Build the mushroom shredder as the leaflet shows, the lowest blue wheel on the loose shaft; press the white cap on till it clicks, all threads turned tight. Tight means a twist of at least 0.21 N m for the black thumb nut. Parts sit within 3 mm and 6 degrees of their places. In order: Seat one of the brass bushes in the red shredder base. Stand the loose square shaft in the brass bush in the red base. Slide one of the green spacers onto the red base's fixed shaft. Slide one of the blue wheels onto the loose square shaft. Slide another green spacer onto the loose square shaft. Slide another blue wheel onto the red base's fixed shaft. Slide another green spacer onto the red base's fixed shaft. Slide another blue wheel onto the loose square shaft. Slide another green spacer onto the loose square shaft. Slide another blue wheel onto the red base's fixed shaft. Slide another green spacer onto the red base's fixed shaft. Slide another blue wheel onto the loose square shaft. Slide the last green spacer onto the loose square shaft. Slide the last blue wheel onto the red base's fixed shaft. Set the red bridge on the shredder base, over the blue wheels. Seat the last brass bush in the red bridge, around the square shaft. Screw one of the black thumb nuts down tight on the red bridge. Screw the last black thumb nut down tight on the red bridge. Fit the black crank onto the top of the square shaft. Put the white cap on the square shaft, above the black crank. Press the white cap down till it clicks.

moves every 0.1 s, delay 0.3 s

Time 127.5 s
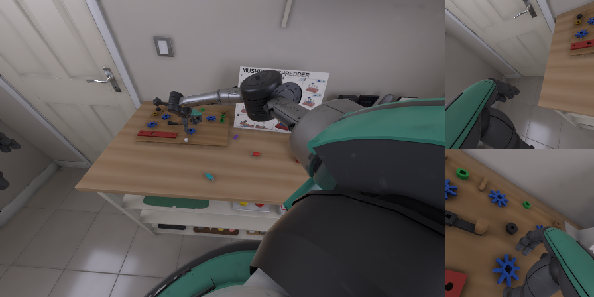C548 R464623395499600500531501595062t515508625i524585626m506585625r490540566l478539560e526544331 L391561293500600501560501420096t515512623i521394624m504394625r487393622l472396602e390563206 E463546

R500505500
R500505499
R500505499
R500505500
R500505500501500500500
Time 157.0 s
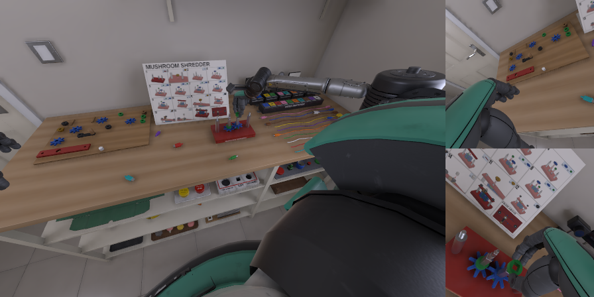C548 R522602397500600500468500595019t515529624i523564625m506563625r490542556l478542551e591536317 L391561293500600501560501420096t515512623i521394624m504394625r487393622l472396602e390563206 E463546

hold
hold
hold
R500498500
R500495500
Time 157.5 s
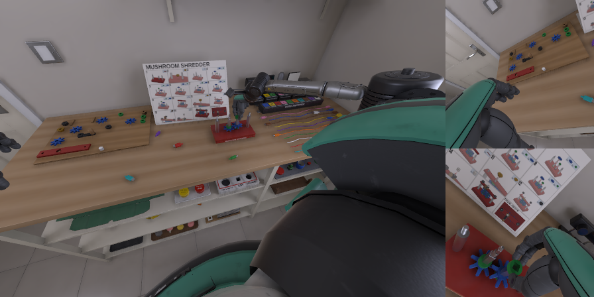C548 R522605397499600500468500595019t515529624i523564625m506563625r490543556l478542551e590536318 L391561293500600501560501420096t515512623i521394624m504394625r487393622l472396602e390563206 E463546

R500495501
hold
hold
hold
R500500499
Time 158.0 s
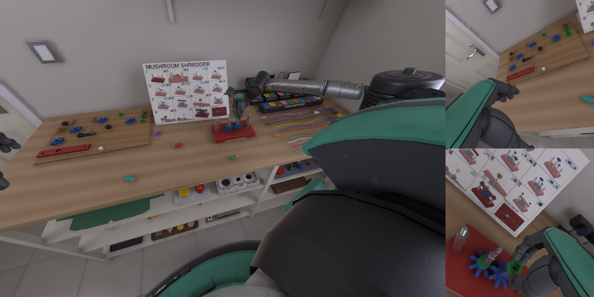C548 R522604397500600500468500595019t515529624i523564625m506563625r490543556l478542551e590536317 L391561293500600501560500420096t515512623i521394624m504394625r487393622l472396602e390563206 E463546

R500501498500499500500
R500503498
R500504499
hold
hold
hold
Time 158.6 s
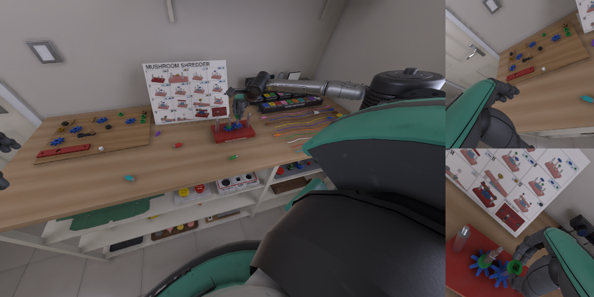C548 R522605397499600500467500595019t515529624i523564625m506563625r490543556l478542551e590536317 L391561293500600501560501420096t515512623i521394624m504394625r487393622l472396602e390563206 E463546

R500502499501500500500
R501504500502500501500
R501510500
R500516500
R500520500i500495499m500497499
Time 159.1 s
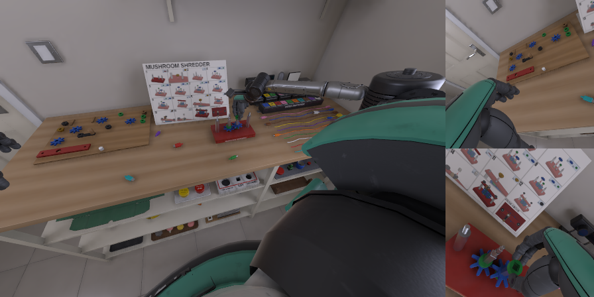C548 R522606397500600501467499595019t515529624i523564625m506563625r490543556l478542551e590536317 L391561293500600501560501420096t515512623i521394624m504394625r487393622l472396602e390563206 E463546

R500518500
R500511500
hold
hold
hold
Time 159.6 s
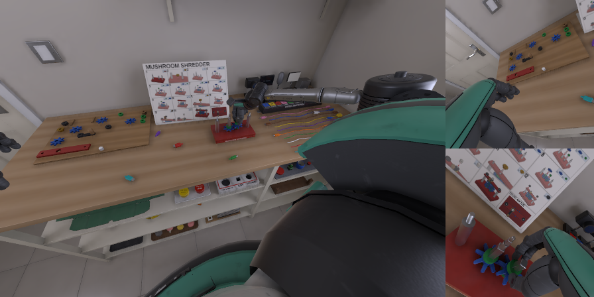C548 R522614397499600501467498594019t515529624i524564625m506563625r490543556l478542551e589538318 L391561293500600501560501420096t515512623i521394624m504394625r487393622l472396602e390563206 E463546

R500499500t501504499i500497499m500498499
R500498500t501500500i500499500m500499500
R500497500t500499500i500501500m500501500
R500495500t500499500i500502500m500502500
R500489500t500498500i500503500m500503500
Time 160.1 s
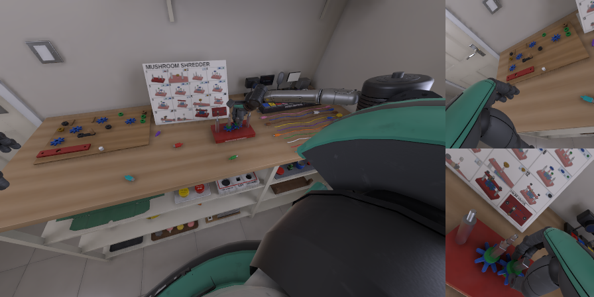C548 R522615397499600501467498594020t515529624i524564625m506563625r490543556l478542551e589538318 L391561293500600501560501420096t515512623i521394624m504394625r487393622l472396602e390563206 E463546

R500482500t500497500i500503500m500503500
R500472499t500492500i500508500m500509500r500498503l500498503
R499464499499499500500t500488500i499513500m500514500r500497504
R500460499t500484500i499516500m500517500r500497504l501498506
R499461499499500499500t500489500r500499505l501500504
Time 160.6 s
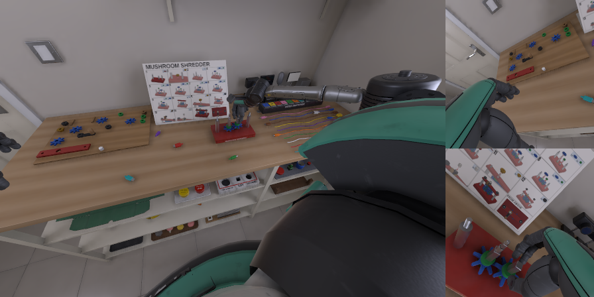C548 R522609397499600502467498595027t515525624i525568626m506567625r490543556l478542551e590537317 L391561293500600501560501420096t515512623i521394624m504394625r487393622l472396602e390563206 E463546

R500467500r500500504l501500502
R500475500r500501503l500500502
R500486500r500500502
Rr500500502l500500502
hold
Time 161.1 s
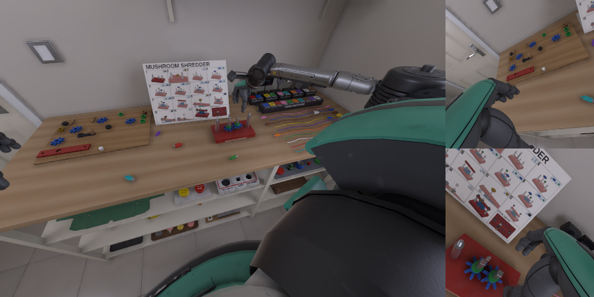C548 R522589397500600501467499595061t515509625i524585626m506585625r490540563l479540557e592534316 L391561293500600501560501420096t515512623i521394624m504394625r487393622l472396602e390563206 E463546

R500500500
Rl500499501
B504502507
B510507520
Rl501500500 B518512534
B524516546
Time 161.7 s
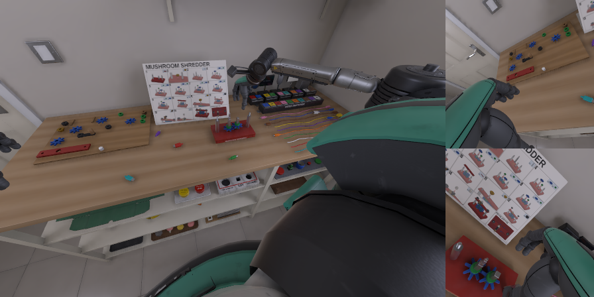C548 R522587397500600501467499595061t515509624i524585626m506585625r490540566l478539559e593534315 L391561293500600501560501420096t515512623i521394624m504394625r487393622l472396602e390563206 E463546

R494500501 B530520557
B533524565
B535525569
B536525570
B535525569
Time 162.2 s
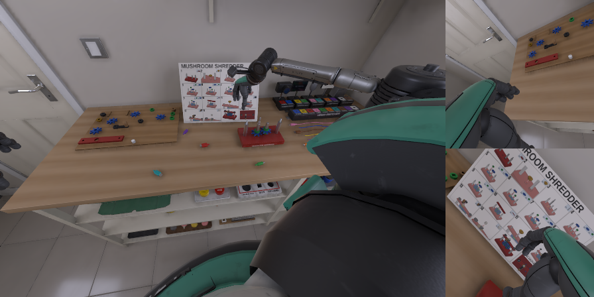C548 R522587397499600501467499595061t515509624i524585626m506585625r490540566l479539560e597534312 L391560293500600501560501420096t515512623i521394624m504394625r487393622l472396602e391563208 E463546

B533524565
B529521558
B525517548
B519512535
B511507522
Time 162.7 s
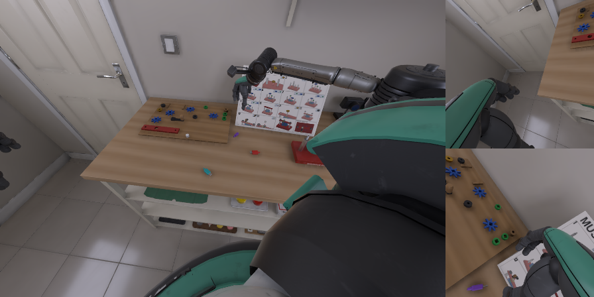C548 R522587397500600500467500595061t515509624i524585626m506585625r490540566l479539560e597534312 L391561293500600501560500420096t515512623i521394624m504394625r487393622l472396602e392563207 E463546

hold
hold
hold
hold
hold
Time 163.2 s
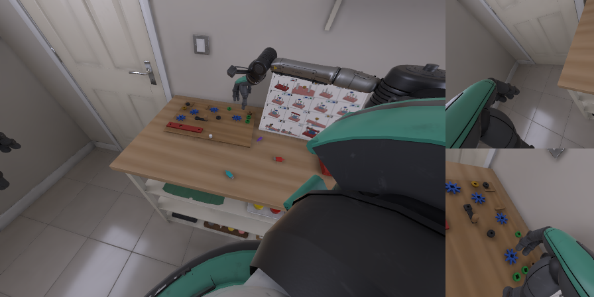C548 R523587397500600501467500595061t515509624i524585626m506585625r490540566l479539560e593534315 L391561293500600501560500420096t515512623i521394624m504394625r487393622l472396602e390563206 E463546

R498502502
R500509510500503500500
R503517519500505500500
R504526529500507500500
R503532536500509500500
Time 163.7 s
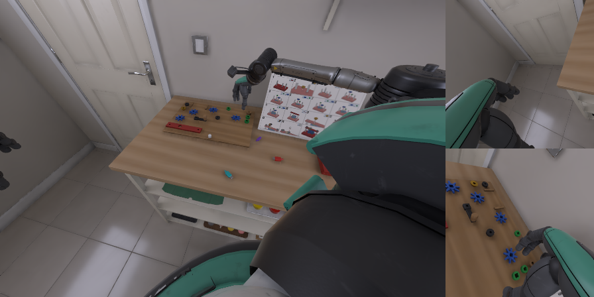C548 R523588397500600501468499595061t515509624i524585626m506585625r490540566l479539560e593534315 L391561293500600501560500420096t515512623i521394624m504394625r487393622l472396602e390563206 E463546

R502533539500510499500
R502532539500511499500
R503533537500510500500
R503534532501508500500
R502531520501506500500
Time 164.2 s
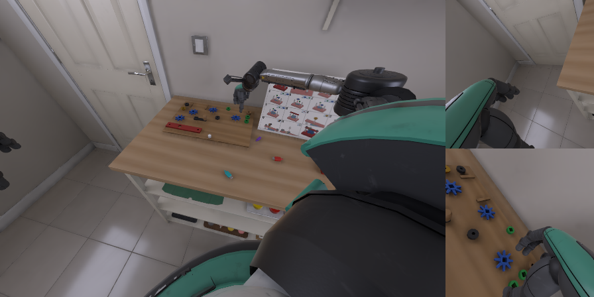C548 R524603415500600499483501598061t515509624i524585626m506585625r490540566l479539560e581538324 L391561293500600501560501420096t515512623i521394624m504394625r487393622l472396602e390563206 E463546

R501525509
R501514503
hold
hold
hold
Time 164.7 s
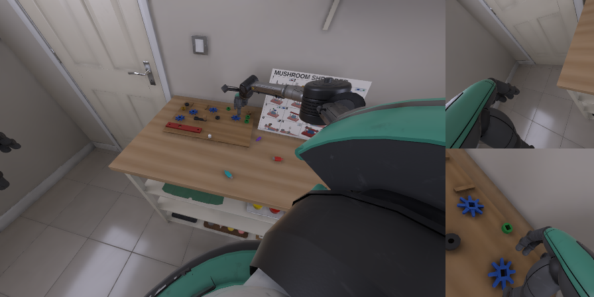C548 R525619427500600499493501600061t515509624i524585626m506585625r490540566l479539560e564546330 L391561293500600501560501420096t515512623i521394624m504394625r487393622l472396602e390563206 E463546

hold
R500502500
R500504499
R500505498501500500500
R500505498
R500505498
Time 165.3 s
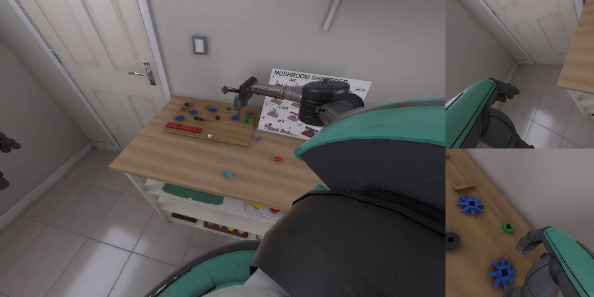C548 R525620427500600500493500600061t515509624i524585626m506585625r490540566l479539560e563547330 L391561293500600501560501420096t515512623i521394624m504394625r487393622l472396602e390563206 E463546

R500505499
R500505500
R500505500
R500505500
R500505500
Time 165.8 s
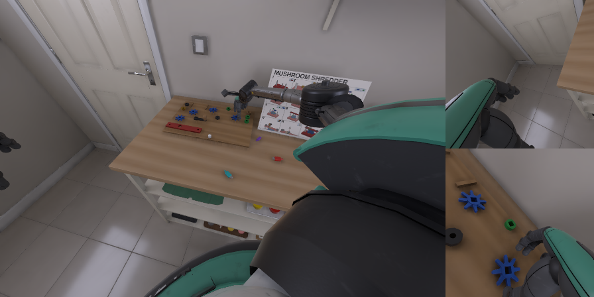C548 R525623426500600500493500600061t515509624i524585626m506585625r490540566l479539560e563548330 L391561293500600501560501420096t515512623i521394624m504394625r487393622l472396602e390563206 E463546

R500506499
R500506499
R500505500
R500499499
hold
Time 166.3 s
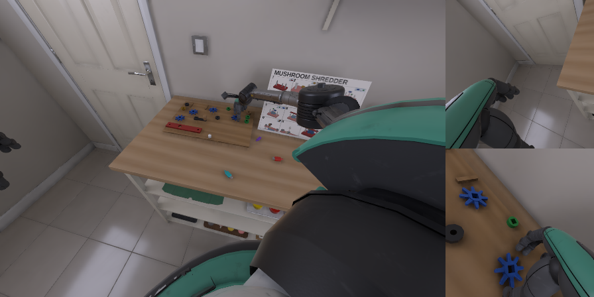C548 R525626426500600500493500600061t515509624i524585626m506585625r490540566l479539560e562549330 L391561293500600501560501420096t515512623i521394624m504394625r487393622l472396602e390563206 E463546

R501500501
hold
hold
hold
R500501500
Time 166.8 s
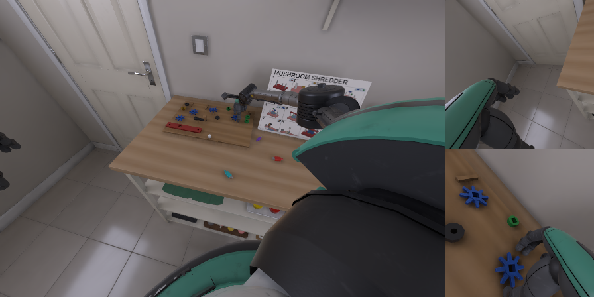C548 R525626426500600500493500600061t515509624i524585626m506585625r490540566l479539560e562549329 L391561293500600501560500420096t515512623i521394624m504394625r487393622l472396602e390563206 E463546

R500502500
hold
R500502499
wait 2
Rt500505500i500495500m500494500
Rt500511500i500490500m500489500
Rt500512500i500489500m500488500
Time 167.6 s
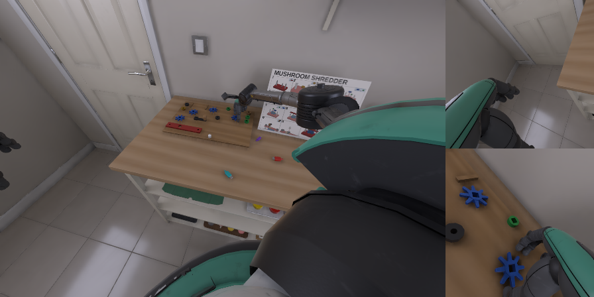C548 R525626426500600501493499600061t515509624i524585626m506585625r490540566l479539560e562549330 L391561293500600501560501420096t515512623i521394624m504394625r487393622l472396602e390563206 E463546

Rt500511500i500488500m500488500
Rt500510500i500488500m500489500
Rt500511500i500494500m500495500
Rt500501500
Rt501502499i499497499r500500499l500500499
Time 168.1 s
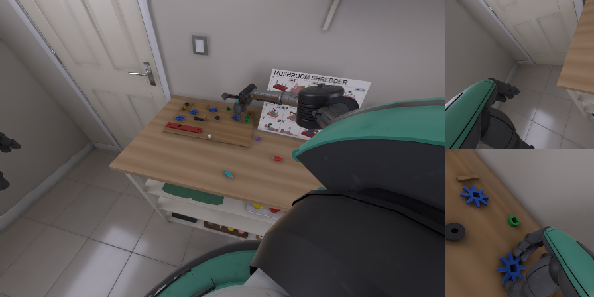C548 R525626426500600500493500600039t515517625i524571626m506571625r490540566l479539560e562549330 L391561293500600501560501420096t515512623i521394624m504394625r487393622l472396602e390563207 E463546

Rt501502499r500500498l500500498
Rt501506499i500494499m500497500r500500497
Rr500501498l500501498
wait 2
R501491500
R502479499
R504467495499502500500
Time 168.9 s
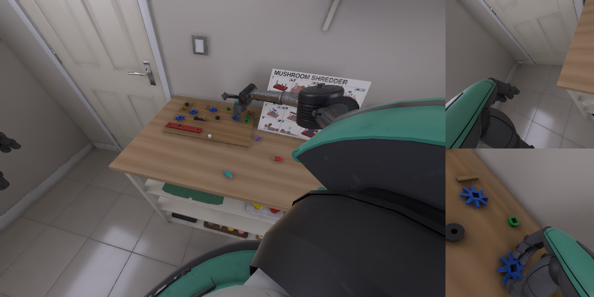C548 R525626426500600501493499600032t515519625i525567626m506565625r490541563l479540557e562549330 L391561293500600501560501420096t515512623i521394624m504394625r487393622l472396602e390563206 E463546

R508461489499504500500
R514461482500506500500
R518464477500507499500
R520466474499508500500
R519466474499508500500
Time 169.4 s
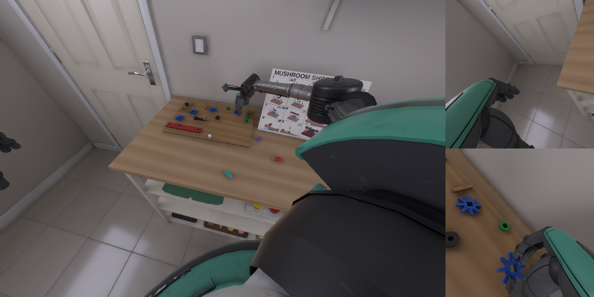C548 R527614423500600500496500600031t515520625i525567626m506565625r490541563l479540557e570544328 L391561293500600501560500420096t515512623i521394624m504394625r487393622l472396602e390563206 E463546

R519466475499508500500
R518468476499508500500
R516473479499506500500
R512479484499505500500
R507489491
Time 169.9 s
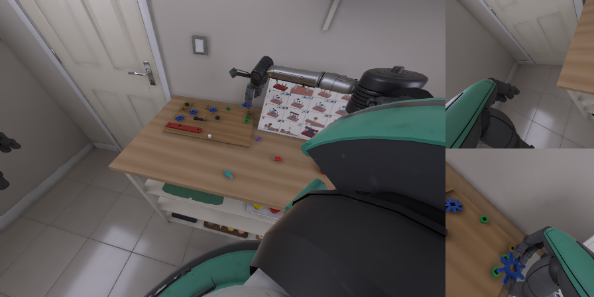C548 R537595410500600501511499599031t515520625i525567626m506565625r490541563l479540557e587536320 L391561293500600501560500420096t515512623i521394624m504394625r487393622l472396602e389563206 E463546

hold
hold
hold
hold
hold
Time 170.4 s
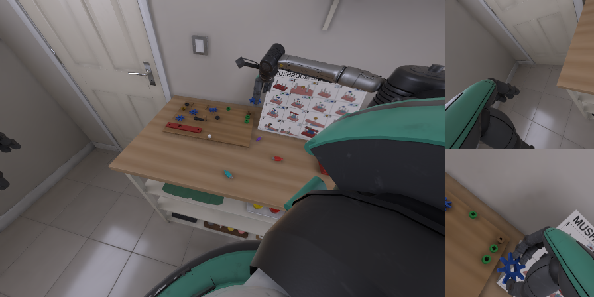C548 R542586403500600500518500598031t515520625i525567626m506565625r490541563l479540557e593534315 L391561293500600501560501420096t515512623i521394624m504394625r487393622l472396602e389563206 E463546

R500499500 B499500497
B496500487
B492500472
B488501458
B484501446
B481501437
